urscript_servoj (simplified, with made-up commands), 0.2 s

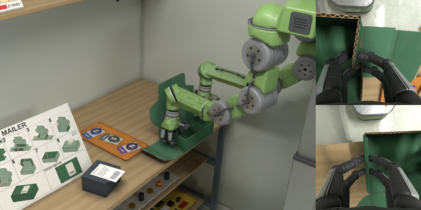R joints -9 -9 45 58 41 -115 -40, 486 -119 64, 0 5 -100, 5 100 5, 4, tips 19 -14 144, 18 6 144, -18 6 144, -18 -13 144. L joints -13 0 38 49 30 -106 -44, 502 118 20, 0 7 -100, 1 100 7, 0, tips 19 -18 130, 18 -34 147, -18 -22 147, -18 -7 133. Torso joints 799. Base. Camera -438 1439 1091, 54 -70 -47, -78 -62 3
right: servoj([-0.1606, -0.1530, 0.7890, 1.0188, 0.7195, -2.0127, -0.6925])
right: rq_move(247)
right: set_thumb([0.019, -0.014, 0.144])
right: set_index([0.018, 0.006, 0.144])
right: set_middle([-0.018, 0.006, 0.144])
right: set_ring([-0.018, -0.013, 0.144])
left: servoj([-0.2276, -0.0031, 0.6634, 0.8477, 0.5159, -1.8468, -0.7685])
left: rq_move(255)
left: set_thumb([0.019, -0.018, 0.130])
left: set_index([0.018, -0.034, 0.147])
left: set_middle([-0.018, -0.022, 0.147])
left: set_ring([-0.018, -0.007, 0.133])
set_torso([0.799])
set_base([0.000, 0.000, 0.0000])

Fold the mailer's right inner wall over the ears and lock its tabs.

right: servoj([-0.1584, -0.1501, 0.7913, 1.0160, 0.7239, -2.0189, -0.6924])
right: rq_move(255)
right: set_thumb([0.019, -0.002, 0.138])
right: set_index([0.018, -0.017, 0.129])
right: set_middle([-0.018, -0.017, 0.130])
right: set_ring([-0.018, 0.007, 0.134])
left: servoj([-0.2426, 0.0057, 0.6407, 0.8357, 0.4745, -1.8220, -0.7520])
left: set_thumb([0.019, -0.029, 0.116])
left: set_index([0.018, -0.018, 0.147])
left: set_middle([-0.018, -0.005, 0.141])
left: set_ring([-0.018, -0.018, 0.124])
set_base([0.000, 0.000, -0.0004])
